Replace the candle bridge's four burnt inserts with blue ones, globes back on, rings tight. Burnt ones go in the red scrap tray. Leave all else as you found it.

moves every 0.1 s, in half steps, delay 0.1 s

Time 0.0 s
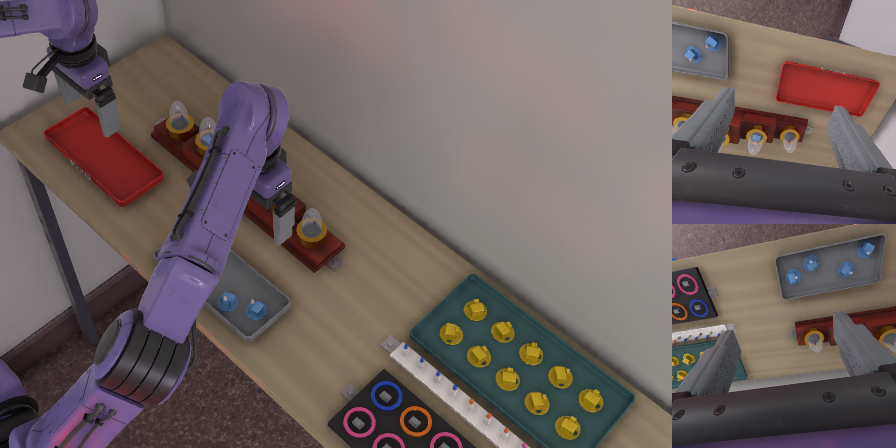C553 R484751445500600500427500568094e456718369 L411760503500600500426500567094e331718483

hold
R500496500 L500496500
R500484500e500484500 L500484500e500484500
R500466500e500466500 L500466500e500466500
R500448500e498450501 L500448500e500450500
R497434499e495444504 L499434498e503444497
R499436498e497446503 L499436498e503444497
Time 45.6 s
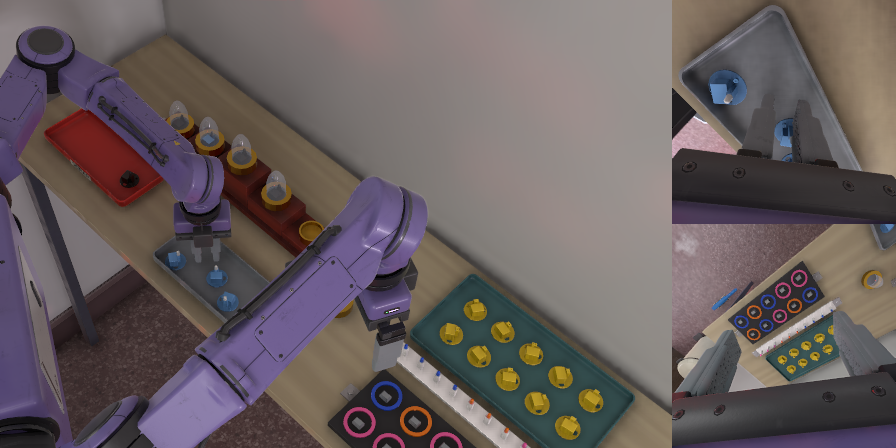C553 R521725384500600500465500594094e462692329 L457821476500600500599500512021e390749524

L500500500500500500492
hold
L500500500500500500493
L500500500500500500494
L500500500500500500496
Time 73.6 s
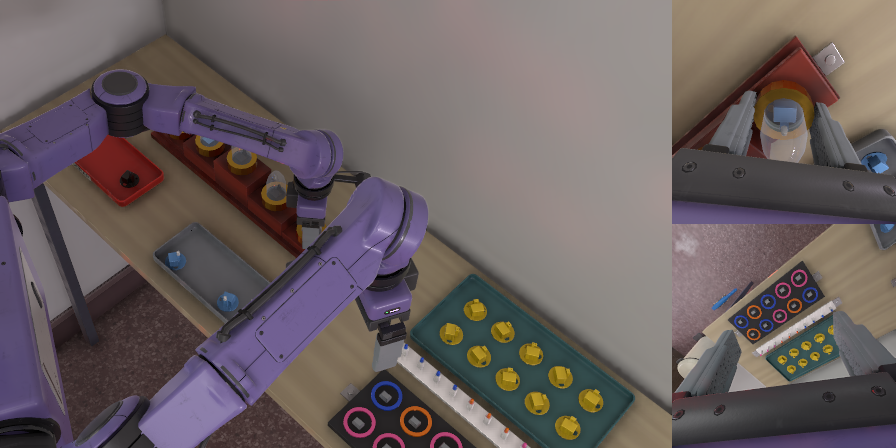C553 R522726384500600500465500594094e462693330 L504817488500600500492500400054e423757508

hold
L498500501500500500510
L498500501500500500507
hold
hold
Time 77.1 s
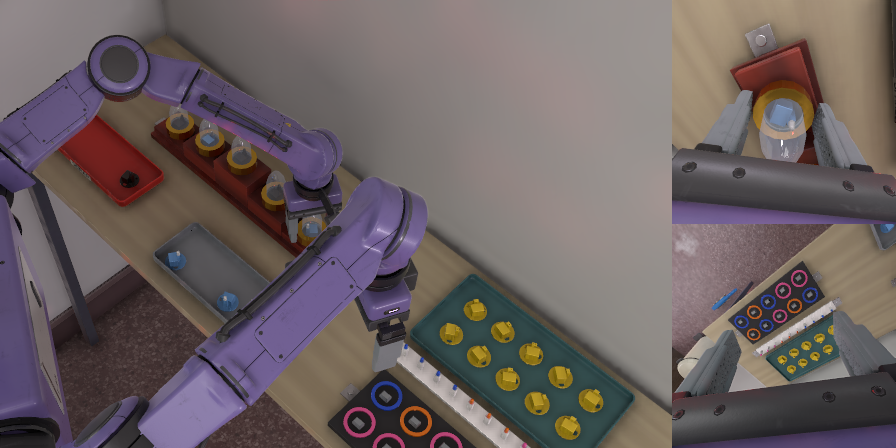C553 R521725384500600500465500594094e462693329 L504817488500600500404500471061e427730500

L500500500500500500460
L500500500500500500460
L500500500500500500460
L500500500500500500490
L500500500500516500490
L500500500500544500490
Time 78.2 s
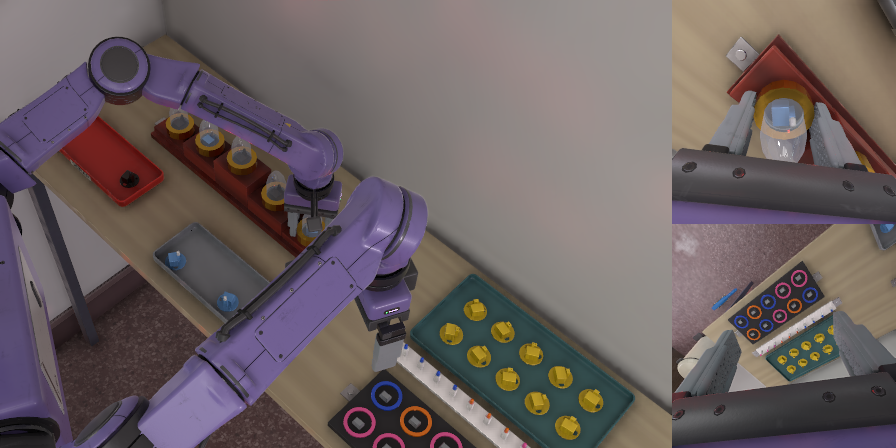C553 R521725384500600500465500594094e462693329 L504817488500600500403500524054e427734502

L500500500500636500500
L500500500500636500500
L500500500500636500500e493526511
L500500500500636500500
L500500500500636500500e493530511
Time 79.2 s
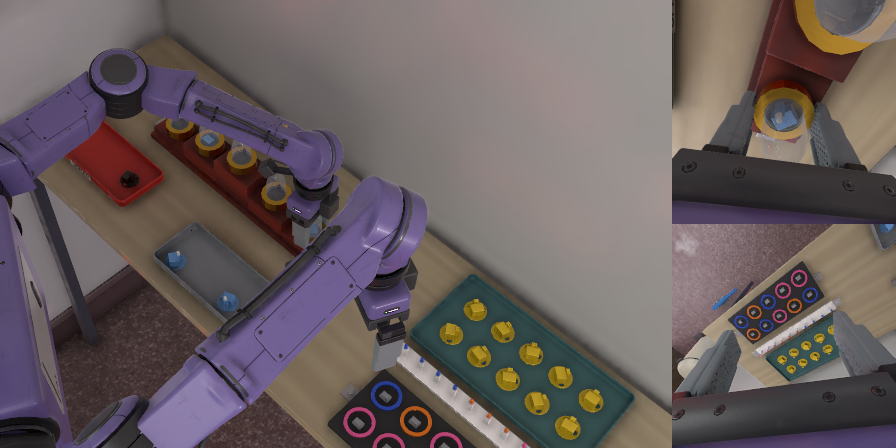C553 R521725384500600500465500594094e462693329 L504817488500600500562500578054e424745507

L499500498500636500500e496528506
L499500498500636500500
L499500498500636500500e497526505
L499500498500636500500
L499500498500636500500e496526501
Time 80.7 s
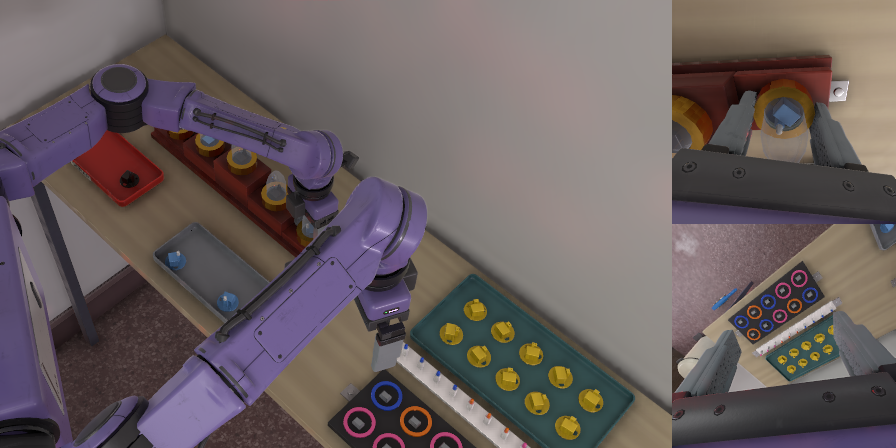C553 R521725384500600500465500594094e462693329 L504817488500600500555500417055e423754508

L500500500500554500500e498510501
L500500500500576500500
L500500500500578500500
L502500499500556500500
L502500499500530500500
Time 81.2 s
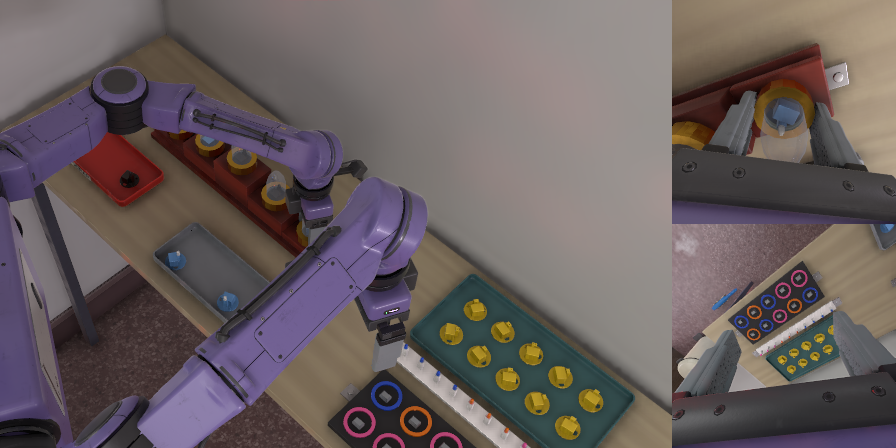C553 R521725384500600500465500594094e462694330 L504817488500600500523500403055e423756508

L500500500
hold
hold
L498500501500506500510
L498500501500506500507
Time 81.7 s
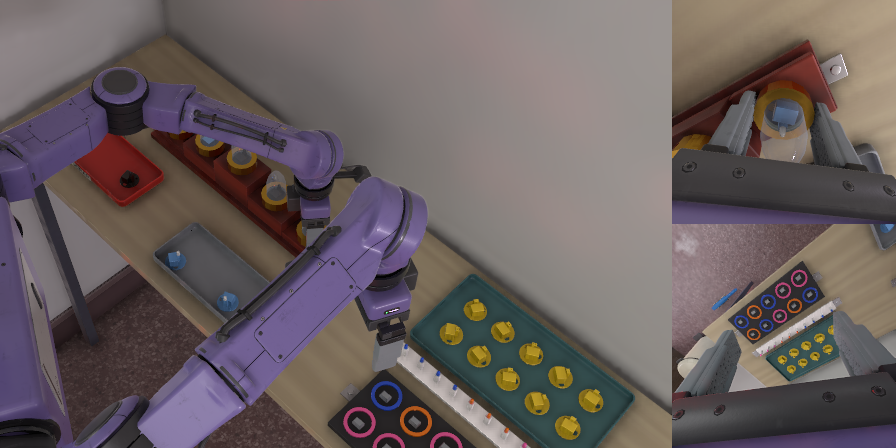C553 R521725384500600500465500594094e462693330 L504817488500600500513500401055e423756508

L500500500
hold
L499496498
L499482498e498500501
L500462500
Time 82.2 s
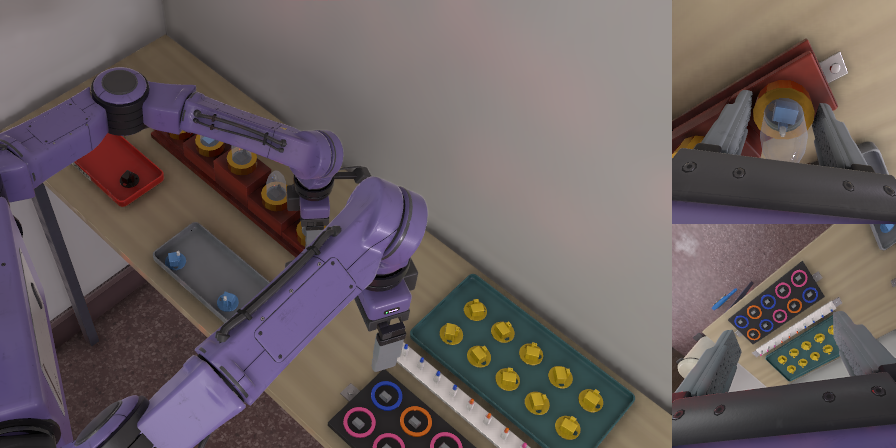C553 R521725384500600500465500594094e462693330 L504817488500600500510500401062e423756508

L499442503500502500500
L495430504
L484424514500508500500
L471422527500512500500
L454422545500520500500e454474532
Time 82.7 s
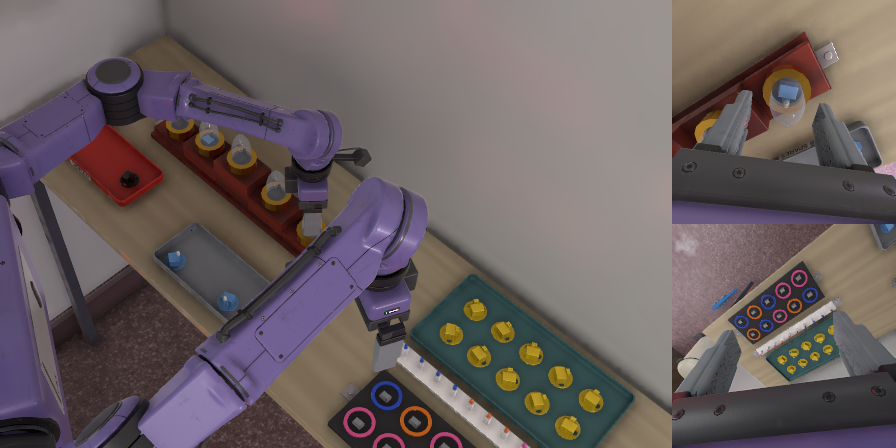C553 R521725384500600500465500594094e462693329 L503804489500600500507500400062e422751509

L441428558500524500500e443482538
L436448562500524500500
L440474558500522500500
L450514546501518502500
L463548534501518502500
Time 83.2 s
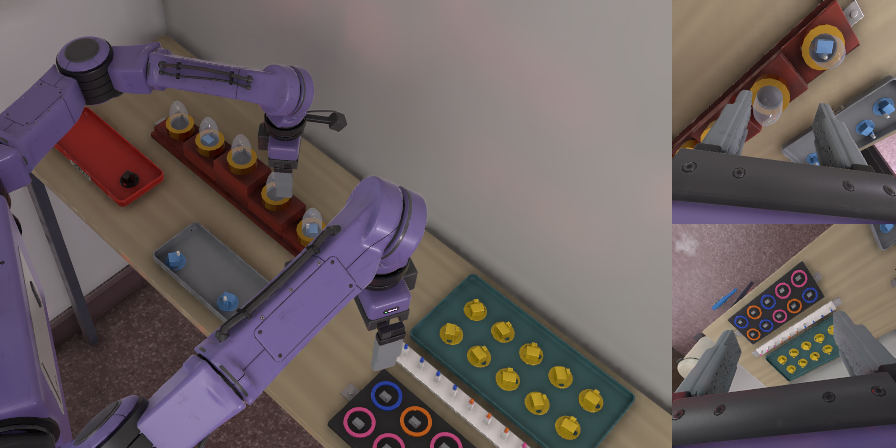C553 R521725384500600500465500594094e462693329 L491793500501600500491500400062e410747517

L479574520
L491586510500508500500
L497578503e496536501
L500564500
L499538498
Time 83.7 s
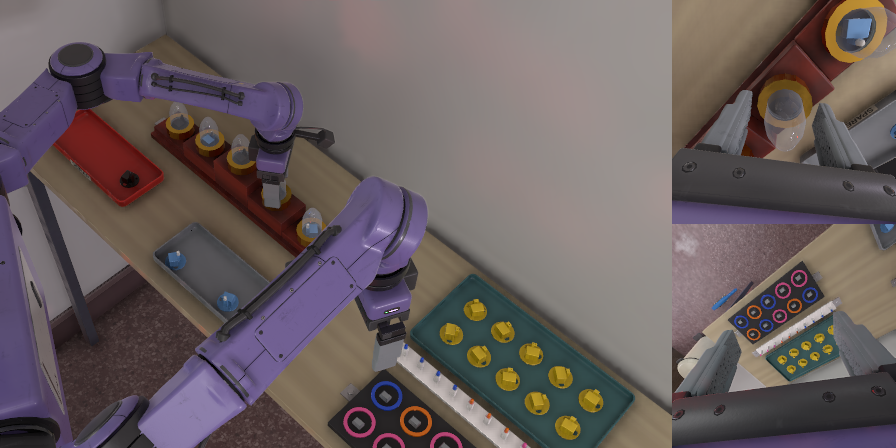C553 R521725384500600500465500594094e462693329 L487808504500600500484500401062e405753520

L499518498500500500500
hold
L500500500
hold
hold
L500498500500500500460
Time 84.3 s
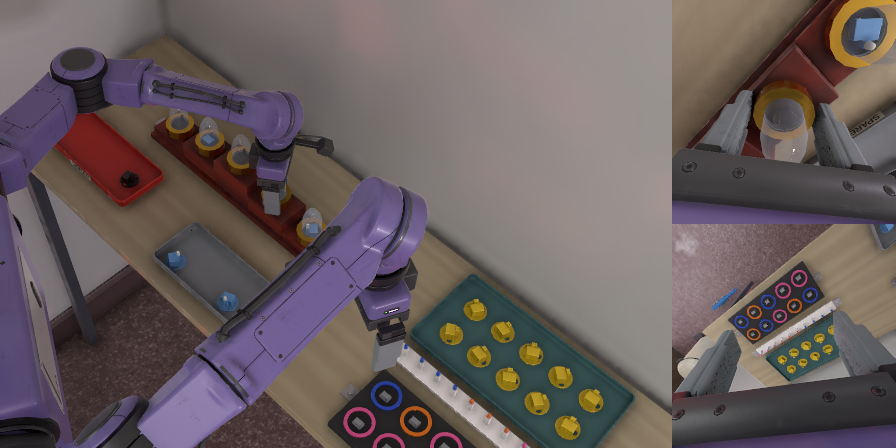C553 R521725384500600500465500594094e462693329 L487811504500600500484500401062e405755519

L500498500500500500460
L500498500500500500460
L500498500500500500490
L500498500500484500490
L500498500500456500490
L500498500500420500500
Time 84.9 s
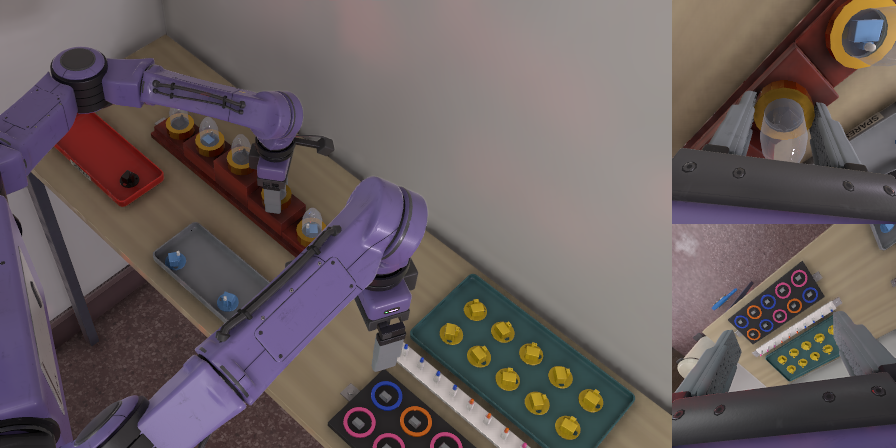C553 R521725384500600500465500594094e462693329 L487811504500600500488500401055e405755519

L500498500500388500500e498488501
L500498500500368500500
L500498500500360500500
L500498500500360500500e500482500
L500498500500360500500
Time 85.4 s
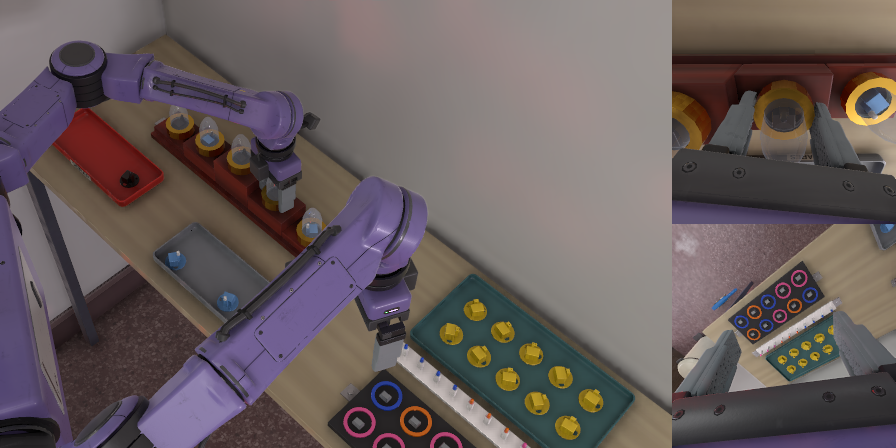C553 R521725384500600500465500594094e462693329 L487811504500600500566500425055e405752520

L500498500500360500500
L500498500499358498500e500482500
L500498500499358498500
L500498500500358500500
L500498500500360500500e499478498
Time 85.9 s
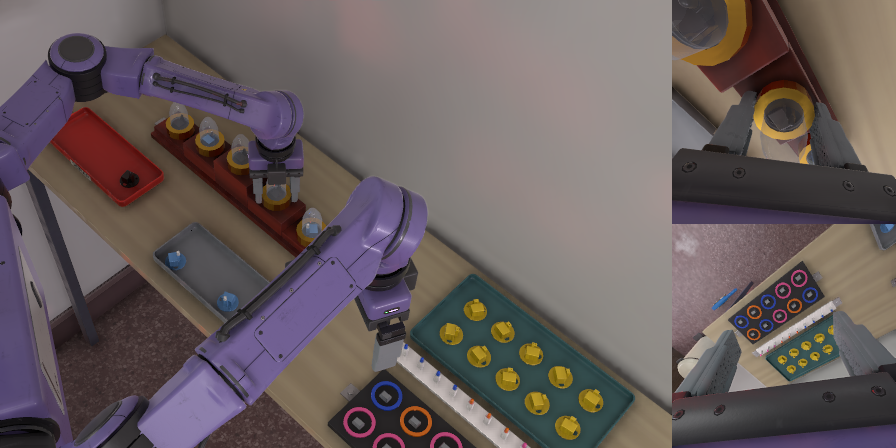C553 R521725384500600500465500594094e462693329 L487811504500600500598500519055e405748519

L502498499500358500500
L502498499500358500500e501484497
L502498499502358499500
L502498499502360499500
L502498499502360499500e501476496
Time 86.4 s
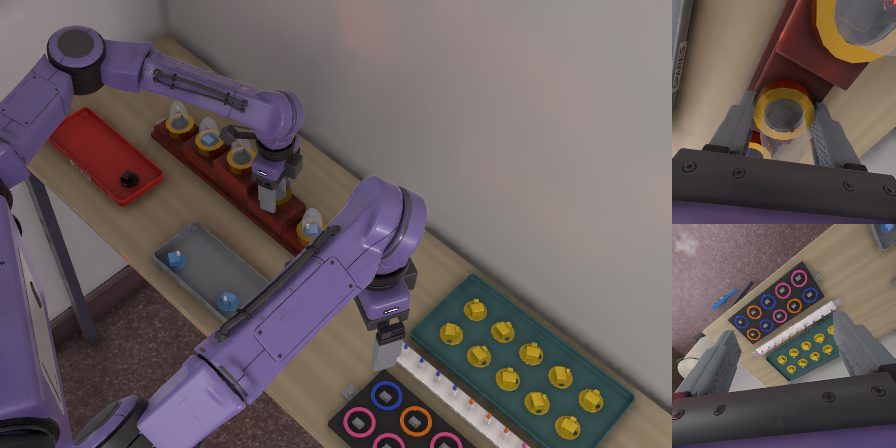C553 R521725385500600500465500594094e462693330 L487811504500600500533500594055e406743519

L502498499502360499500
L501498502502358499500e499478496
L501498502502358499500
L501498502502358499500e504478494
L503498501500360500500
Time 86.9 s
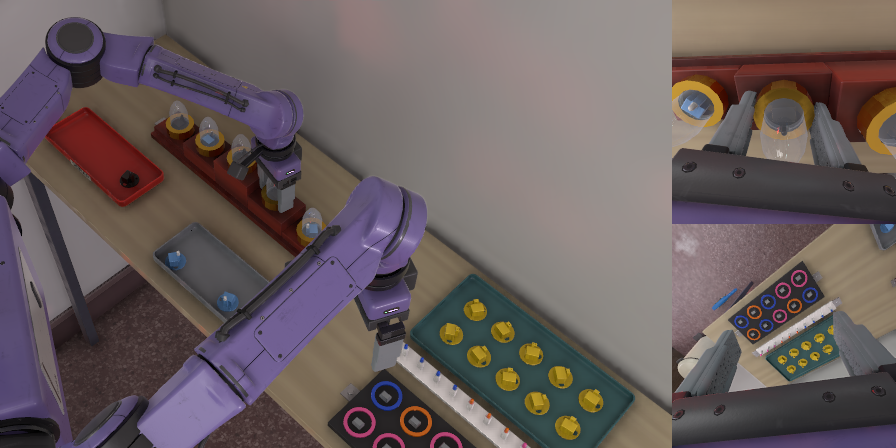C553 R521725384500600500465500594094e462693329 L487811504500600500436500577055e407738518

L503498501500360500500
L503498501500368500500e505472490
L503498501500382500500
L501500502500414500500
L501500502500450500500
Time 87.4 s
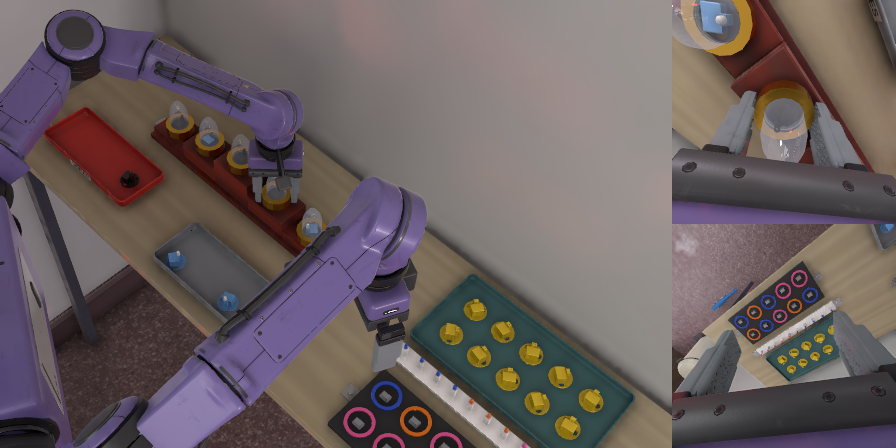C553 R521725384500600500465500594094e462693329 L487811504500600500400500491055e408733516

hold
hold
hold
hold
L500500500500502500510
L500500500500502500507
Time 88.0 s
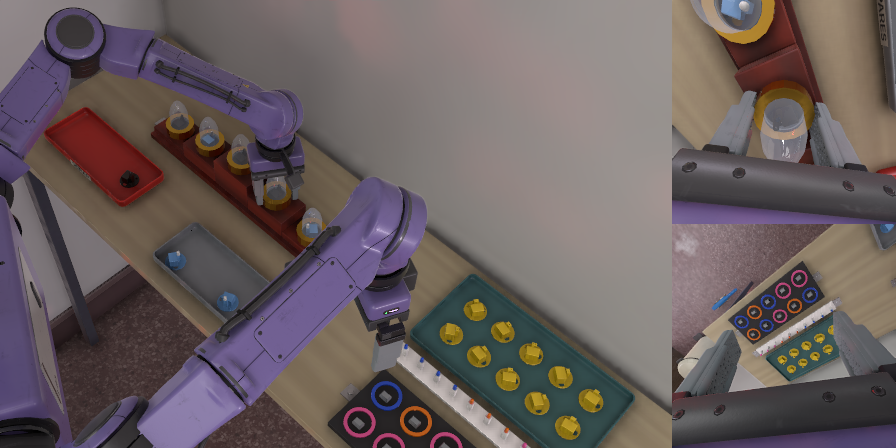C553 R521725384500600500465500594094e462693329 L487811504500600500403500476055e408731515

hold
L500500500
L500500500500516500500e499512504
L500500500500544500500
L500500500500580500500
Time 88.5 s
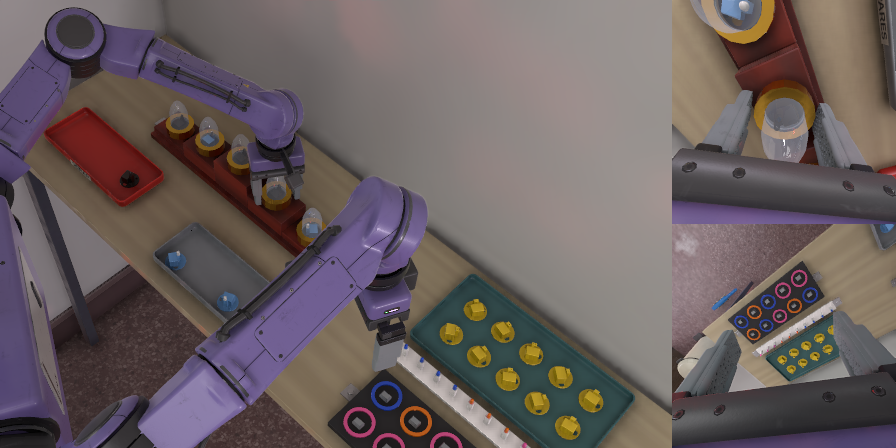C553 R521725384500600500465500594094e462693329 L487811504500600500402500479062e408731515

L500500500502610499500e494522508
L500500500502630499500
L500500500500638500500e495532510
L500500500501640502500
L500500500501640502500
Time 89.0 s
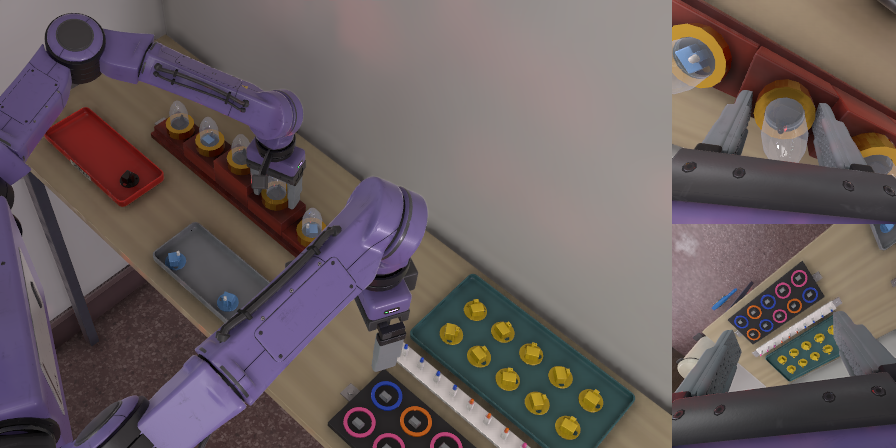C553 R521725384500600500465500594094e462693329 L487811504500600500415500553062e407736517

L500500500500640500500e494524506
L500500500500640500500
L500500500500640500500e492526507
L500498500500642500500
L498500501500642500500e496526506
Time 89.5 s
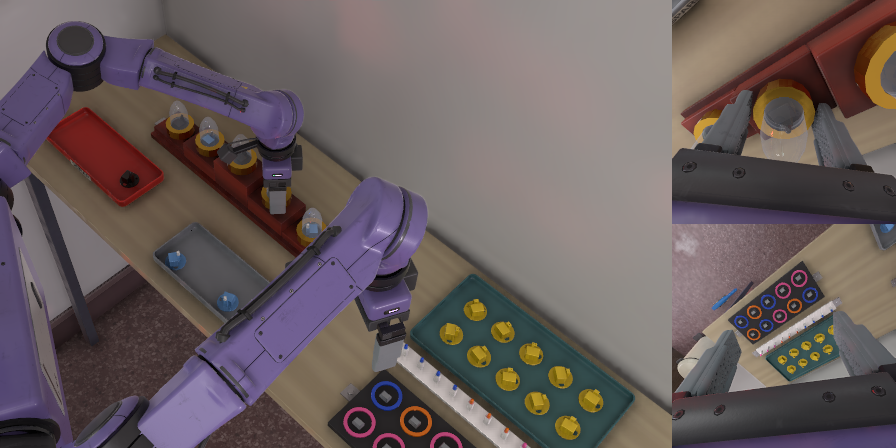C553 R521725384500600500465500594094e462693330 L488811504500600500501500600062e406741518

L500500500500642500500
L500500500502640499500
L500500500502640499500e499520503
L500500500500640500500
L500500500500640500500e499526503
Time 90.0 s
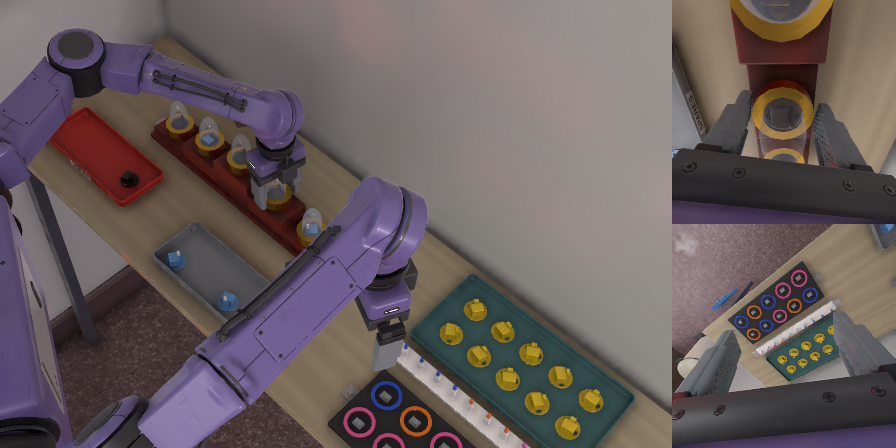C553 R521725384500600500465500594094e462693329 L488811504500600500587500549062e406746519

L500500500500642500500
L500500500500642500500
L500500500500642500500e497520503
L500500500502640499500
L498500501502640499500e498524501
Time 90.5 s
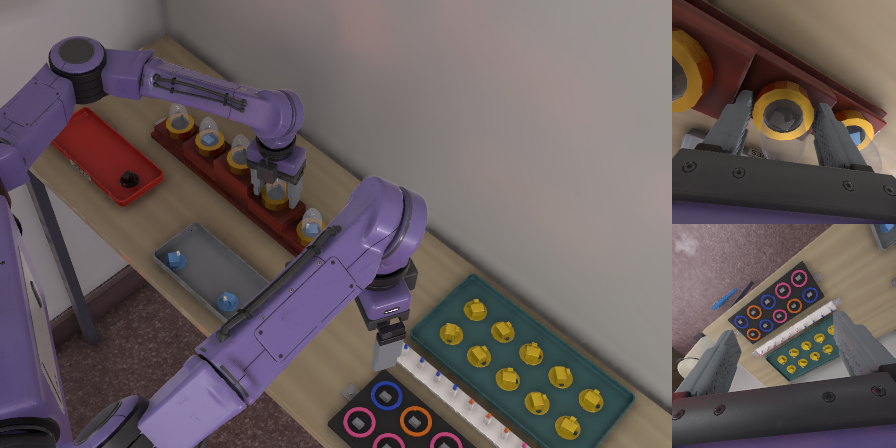C553 R521725384500600500465500594094e462693329 L488811504500600500587500450062e405750519

L500498500500640500500
L500500500500632500500
L499500498500616500500e502516499
Re501494497 L499500498500586500500
L500500500500550500500e502510499
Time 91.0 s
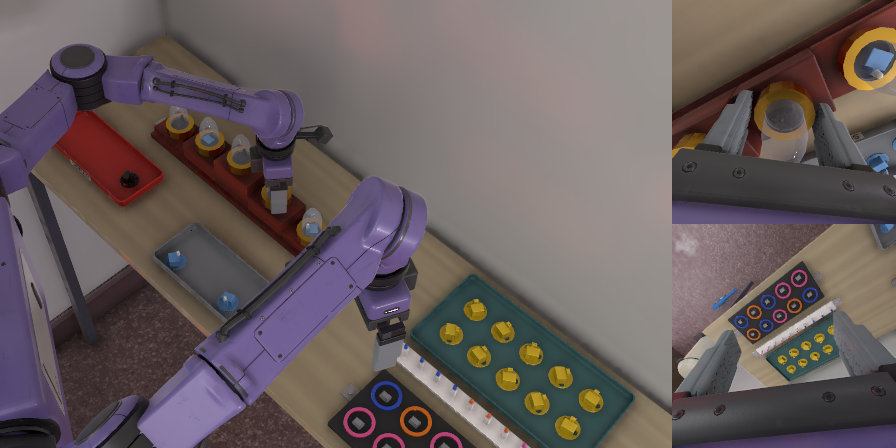C553 R521725384500600500465500594094e462693330 L487811504500600500506500400062e405754520

Re501494496 L500500500
Le502506499
L500498500500500500460
L500500500500500500460
L498500501500500500460
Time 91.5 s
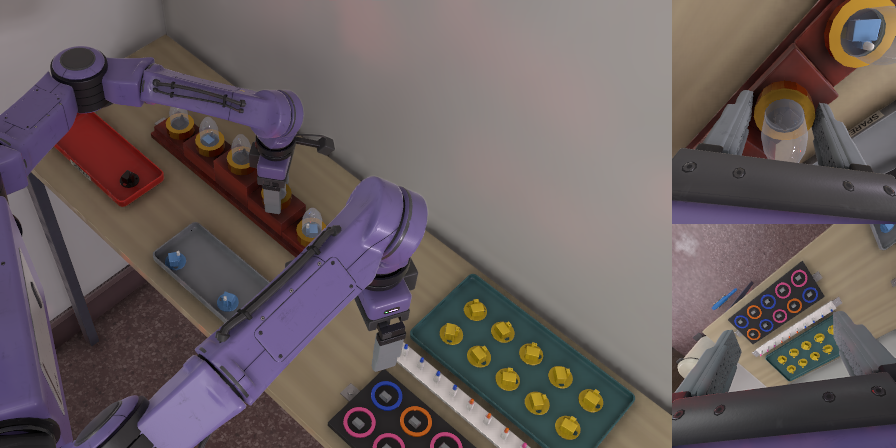C553 R521725384500600500465500594094e462693330 L488811504500600500484500401054e405755519

L498500501500500500490
L498500501500484500490
L500500500500454500490
L500500500500420500500e502492499
L500500500500390500500
L500500500500372500500
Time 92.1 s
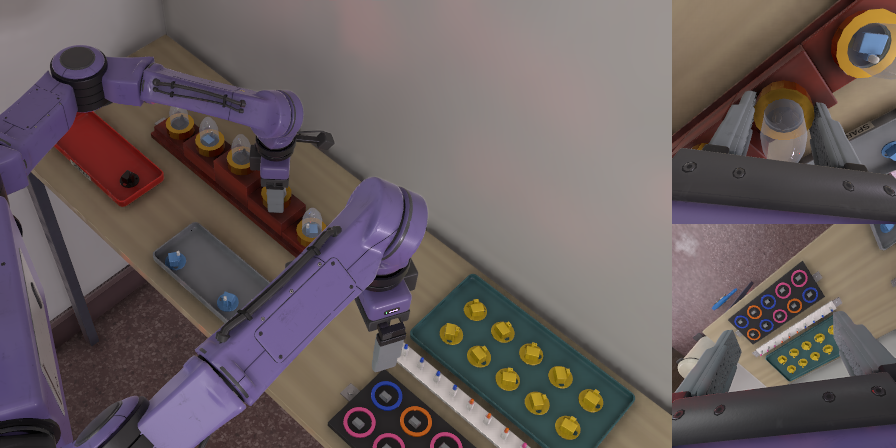C553 R521725384500600500465500594094e462693330 L488811504500600500505500400054e405754520

L500500500500362500500e500482500
L500500500500360500500
L500500500500358500500
L500500500500358500500e502484499
L500500500500358500500
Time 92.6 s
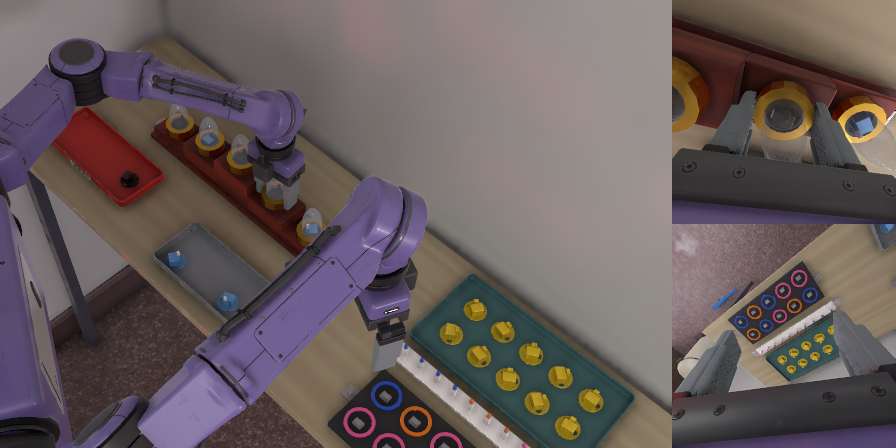C553 R521725384500600500465500594094e462693329 L487811504500600500586500449054e405750520

L500500500500360500500
L500500500500360500500e499478498
L502500499500360500500
L502500499500358500500e501482497
L502500499499358498500
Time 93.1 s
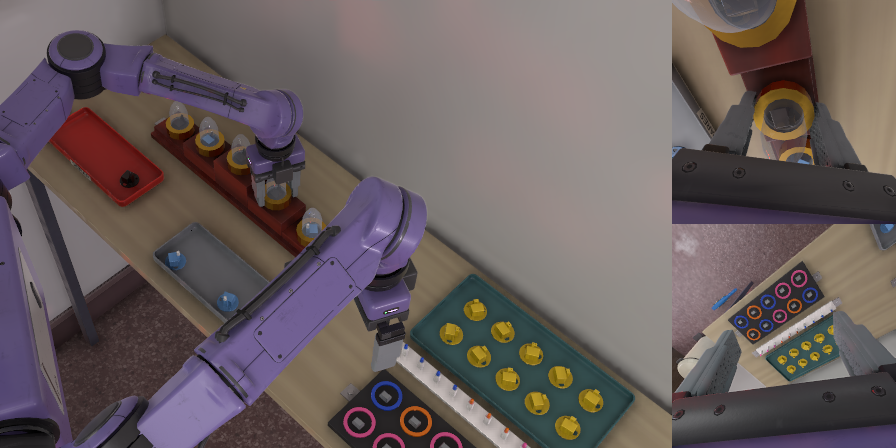C553 R521725384500600500465500594094e462693330 L487811504500600500588500548054e406746519

L502500499499358498500e499480498
L502500499500360500500
L502500499500360500500e503484497
L502500499499360498500
L503500501499358498500
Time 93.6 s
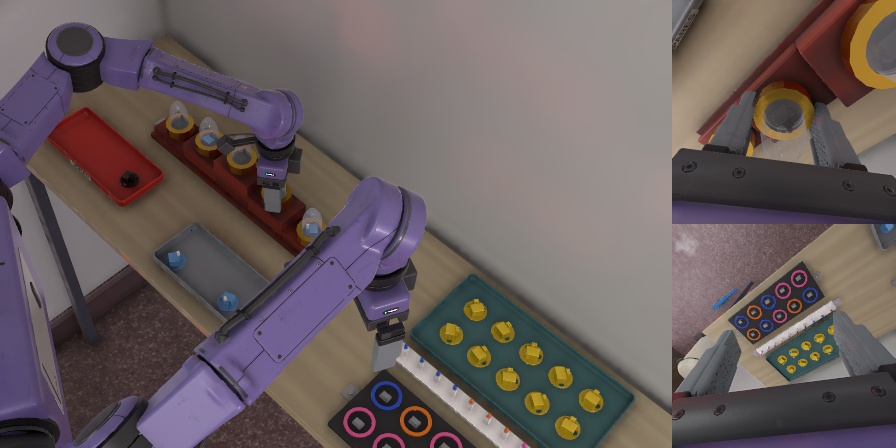C553 R521725384500600500465500594094e462693330 L487811504500600500503500600054e406741518

L503500501500358500500e504478494
L503500501500358500500
L503500501502358499500
L503500501502360499500e505470490
L503500501500368500500
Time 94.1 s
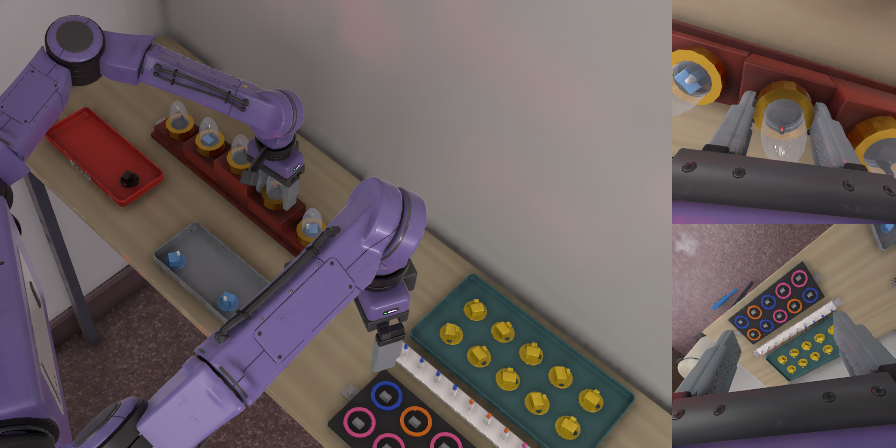C553 R521725384500600500465500594094e462693329 L487810504500600500415500553054e407736517

L503500501500384500500e504480492
L501500502502414499500
L501500502502450499500
hold
hold
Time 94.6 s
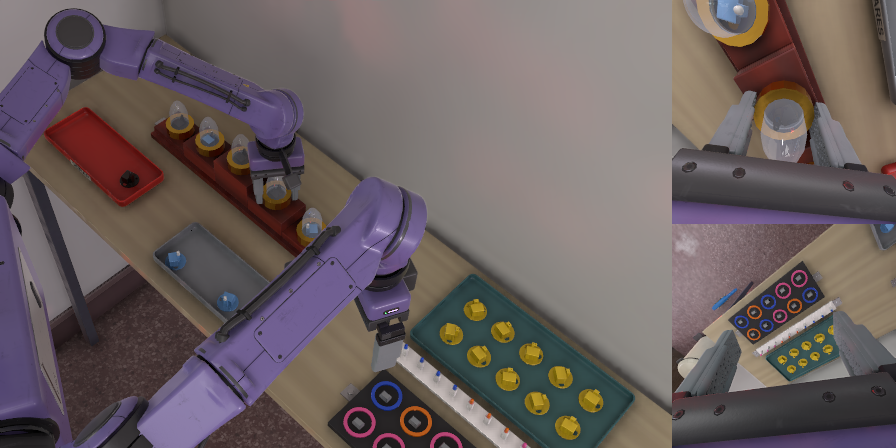C553 R521725384500600500465500594094e462693329 L487810504500600500402500479054e408732515

hold
hold
L501500502500500500510
L501500502500500500507
hold
hold
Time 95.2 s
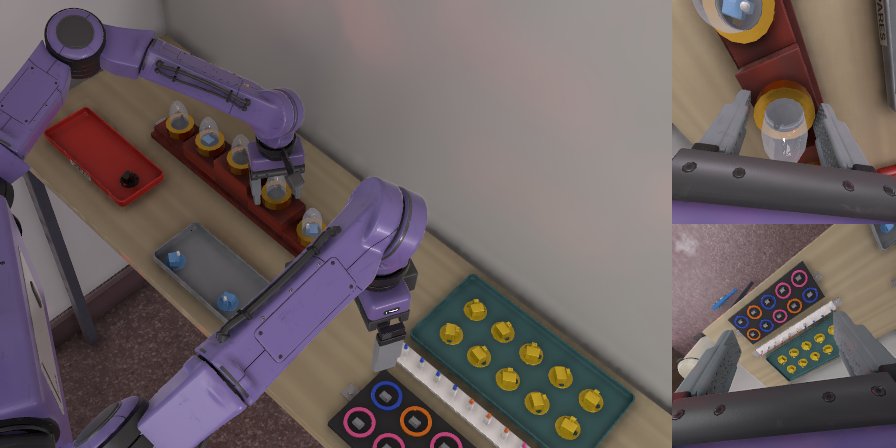C553 R521725384500600500465500594094e462693329 L487810504500600499403500477062e408732515

L500500500502516499500
L500500500502546499500
L500500500500580500500e496520508
L500500500500610500500
L500500500500628500500e493530511
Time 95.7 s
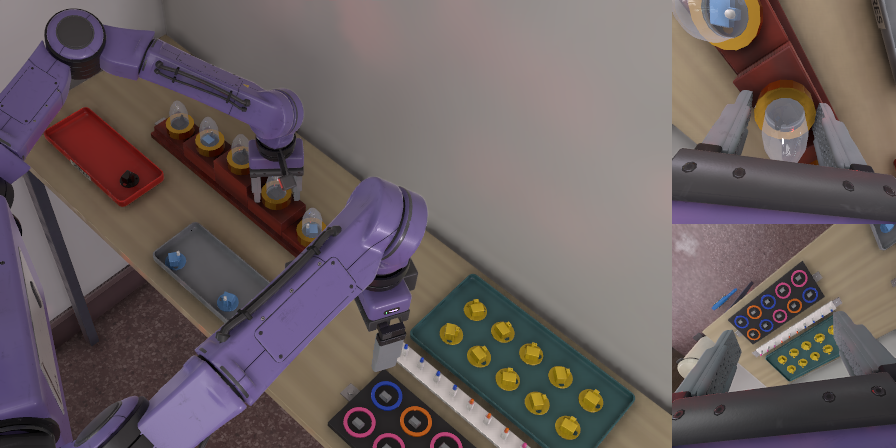C553 R521725384500600500465500594094e462693329 L487810504500600500400500498061e408732516

L500500500500638500500
L499500498500642500500e492528509
L500500500500642500500
L500500500500642500500e496530508
L500500500500642500500
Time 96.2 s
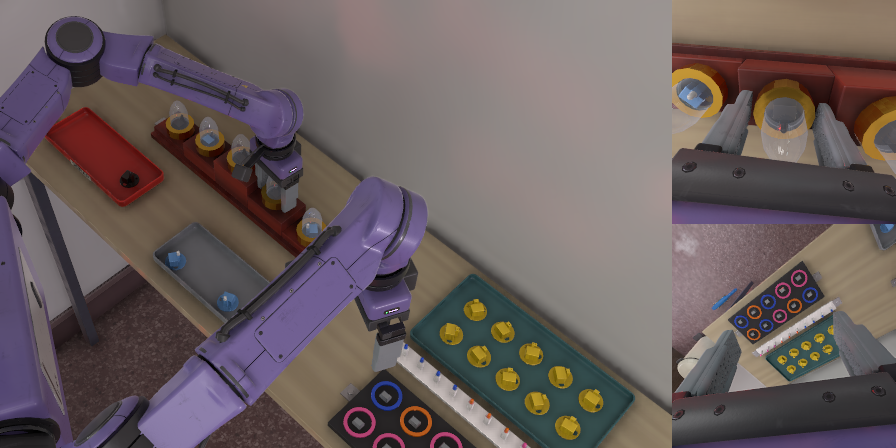C553 R521725384500600500465500594094e462693329 L487810504500600500444500583061e406738518

L500500500502642499500
L500500500502642499500e499526504
L499500498502642499500
L500500500501640502500
L500500500501640502500e501522502
